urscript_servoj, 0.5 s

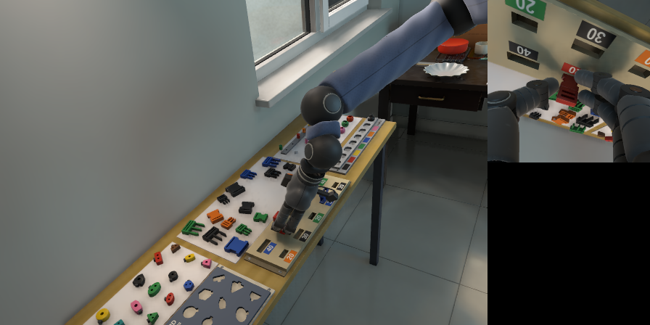R joints 57 49 -88 113 -56 -52 31, 696 -225 50, 46 -1 -89, -24 96 -14, 23, tips 0 -25 176, 15 17 176, -15 25 178. Torso joints 866. Base. Camera 304 387 691, 53 -66 -53, -83 -54 -16
servoj([0.9945, 0.8552, -1.5418, 1.9798, -0.9722, -0.9068, 0.5419])
rq_move(216)
set_thumb([0.000, -0.025, 0.176])
set_index([0.015, 0.017, 0.176])
set_middle([-0.015, 0.025, 0.178])
set_torso([0.866])
set_base([0.000, 0.000, 0.0000])

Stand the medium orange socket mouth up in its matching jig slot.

servoj([1.1332, 0.8079, -1.5430, 1.9275, -1.1664, -0.7235, 0.2788])
rq_move(194)
set_thumb([0.000, -0.030, 0.176])
set_index([0.015, 0.028, 0.177])
set_middle([-0.015, 0.029, 0.178])
set_base([0.000, 0.000, 0.0005])
